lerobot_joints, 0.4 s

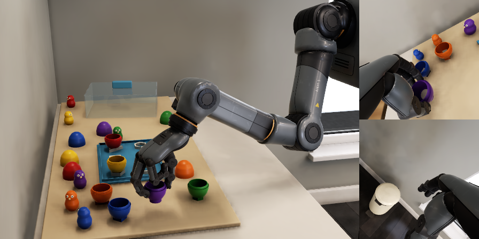R joints 3 0 -18 144 -11 -111 12, 428 -183 991, 0 0 -100, 100 0 0, 96, tips 17 -13 122, 29 106 123, 6 107 125, -18 107 121. L joints -20 15 92 105 14 -83 10, -94 734 897, 0 0 -100, 16 -99 0, 41, tips 16 -17 123, 26 -75 124, 6 -75 124, -13 -40 59. Torso joints 651. Base. Camera -968 1015 1386, 88 -34 -34, -36 -93 -1
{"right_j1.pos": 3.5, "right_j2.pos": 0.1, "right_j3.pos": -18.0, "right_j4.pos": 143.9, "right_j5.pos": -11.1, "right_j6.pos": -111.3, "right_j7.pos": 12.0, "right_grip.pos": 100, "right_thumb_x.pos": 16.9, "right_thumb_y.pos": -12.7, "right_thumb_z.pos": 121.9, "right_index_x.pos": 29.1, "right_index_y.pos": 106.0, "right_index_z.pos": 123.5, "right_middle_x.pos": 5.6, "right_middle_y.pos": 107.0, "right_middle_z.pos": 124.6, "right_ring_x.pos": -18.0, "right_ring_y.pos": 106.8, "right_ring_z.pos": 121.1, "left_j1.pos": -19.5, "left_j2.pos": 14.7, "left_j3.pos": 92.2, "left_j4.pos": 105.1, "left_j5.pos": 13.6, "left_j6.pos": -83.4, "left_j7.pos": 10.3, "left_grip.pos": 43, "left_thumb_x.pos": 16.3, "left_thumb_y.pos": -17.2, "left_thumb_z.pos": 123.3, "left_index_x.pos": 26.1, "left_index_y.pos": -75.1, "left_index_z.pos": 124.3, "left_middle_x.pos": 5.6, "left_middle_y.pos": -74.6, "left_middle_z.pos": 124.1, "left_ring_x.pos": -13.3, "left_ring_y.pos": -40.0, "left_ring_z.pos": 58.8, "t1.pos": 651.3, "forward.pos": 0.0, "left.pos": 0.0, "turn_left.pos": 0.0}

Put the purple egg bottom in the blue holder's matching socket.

{"right_j1.pos": 3.5, "right_j2.pos": 0.1, "right_j3.pos": -18.0, "right_j4.pos": 143.9, "right_j5.pos": -11.1, "right_j6.pos": -111.3, "right_j7.pos": 12.0, "right_grip.pos": 100, "right_thumb_x.pos": 16.8, "right_thumb_y.pos": -12.7, "right_thumb_z.pos": 121.9, "right_index_x.pos": 29.1, "right_index_y.pos": 105.9, "right_index_z.pos": 123.5, "right_middle_x.pos": 5.6, "right_middle_y.pos": 107.0, "right_middle_z.pos": 124.6, "right_ring_x.pos": -18.0, "right_ring_y.pos": 106.8, "right_ring_z.pos": 121.1, "left_j1.pos": -14.4, "left_j2.pos": 12.2, "left_j3.pos": 84.1, "left_j4.pos": 113.6, "left_j5.pos": 7.8, "left_j6.pos": -87.9, "left_j7.pos": 13.7, "left_grip.pos": 27, "left_thumb_x.pos": 19.4, "left_thumb_y.pos": -43.0, "left_thumb_z.pos": 117.2, "left_index_x.pos": 25.1, "left_index_y.pos": -61.4, "left_index_z.pos": 121.4, "left_middle_x.pos": 5.6, "left_middle_y.pos": -61.9, "left_middle_z.pos": 120.2, "left_ring_x.pos": -13.3, "left_ring_y.pos": -41.9, "left_ring_z.pos": 56.7, "t1.pos": 651.3, "forward.pos": 0.0, "left.pos": 0.0, "turn_left.pos": 0.0}
